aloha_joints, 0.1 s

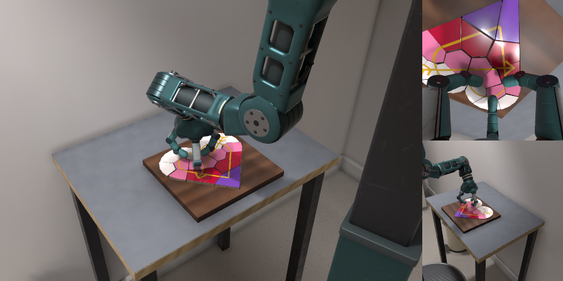R joints 5 0 86 -39 -96 -77, 352 -95 41, 0 0 -100, 32 95 0, 38, tips 0 -27 136, 24 14 136, -24 14 136. Torso joints 830. Base. Camera -137 568 731, 44 -66 -61, -83 -55 0
[0.091, 0.005, 1.499, -0.683, -1.671, -1.345, 0.26, 0.000, -0.027, 0.136, 0.024, 0.014, 0.136, -0.024, 0.014, 0.136, 0.830, 0.000, 0.000, 0.000]

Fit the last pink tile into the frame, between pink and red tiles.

[0.075, -0.012, 1.640, -0.695, -1.766, -1.426, 0.40, 0.000, -0.038, 0.145, 0.036, 0.021, 0.148, -0.036, 0.021, 0.148, 0.830, 0.000, 0.000, 0.000]
